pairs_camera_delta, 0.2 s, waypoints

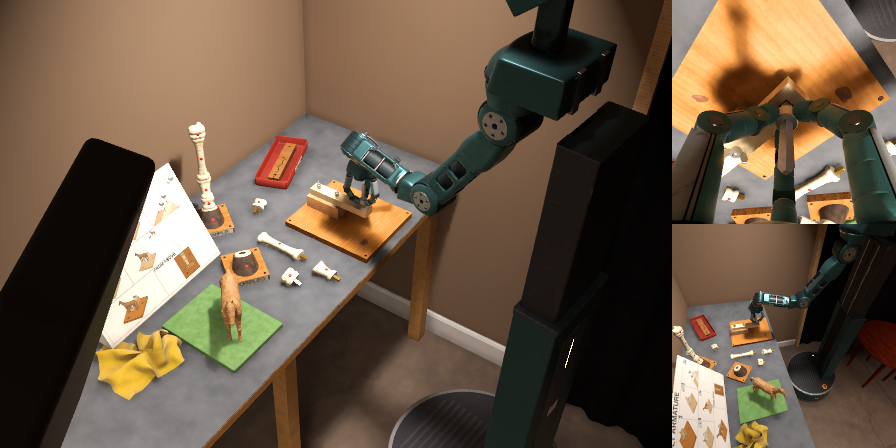R 79 -76 2155, 1 75 67, -36 63 -69, 16, tips 0 -14 152, 16 9 152, -15 9 152. Base. Camera 2252, 0 -76 -65

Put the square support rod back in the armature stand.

position x=+0 y=+5 z=+4 rotation rx=+0.2 ry=+0.0 rz=+0.0 grip=-15 thumb thumb_x=+0 thumb_y=+11 thumb_z=-5 index index_x=-15 index_y=-3 index_z=-7 middle middle_x=+15 middle_y=-3 middle_z=-6 | base forward=+0 left=+0 turn_left=+0.0
